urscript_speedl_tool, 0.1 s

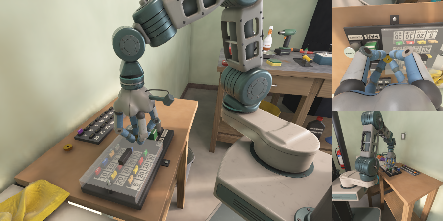R -88 320 409, -1 100 0, -90 -1 -43, 18, tips 0 -19 156, 18 0 157, 0 18 157, -19 0 157. Base. Camera 387, -1 50 87, 100 2 0

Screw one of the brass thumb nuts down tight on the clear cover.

speedl(in_tool([0.000, 0.000, 0.000, 0.03, 0.03, 2.08]), a=5)
rq_move(251)
set_thumb([0.000, 0.000, 0.000])
set_index([0.000, 0.000, 0.000])
set_middle([0.000, 0.000, 0.000])
set_ring([0.000, 0.000, 0.000])
set_base([0.000, 0.000, 0.00])
